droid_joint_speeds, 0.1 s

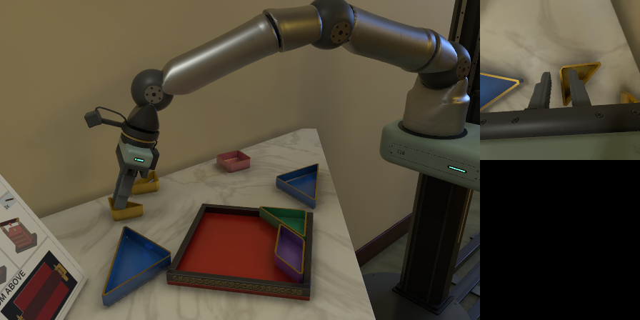R joints 12 66 -18 48 20 46 -6, 785 -261 51, 35 -13 -93, -37 -93 0, 24. Torso joints 494. Camera 1093 437 449, -61 -68 -40, -74 67 -1

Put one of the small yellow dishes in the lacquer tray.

[0.00, -0.13, 0.06, 0.26, 0.01, -0.13, -0.14, 0.78, 0.000]
